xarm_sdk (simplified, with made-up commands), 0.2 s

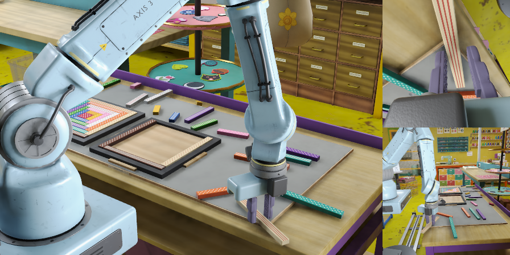R 393 -247 746, 0 0 -100, -89 46 0, 25. Base. Camera -446 -706 1352, 73 55 -41, 60 -80 -1
arm.set_servo_cartesian([393.2, -247.1, 745.6, 179.9, -0.1, -117.1])
arm.set_gripper_position(297)
base.move(0.0, 0.0, 0.0)

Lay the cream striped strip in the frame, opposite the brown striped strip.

arm.set_servo_cartesian([393.2, -247.2, 745.5, 180.0, 0.3, -117.1])
arm.set_gripper_position(2)
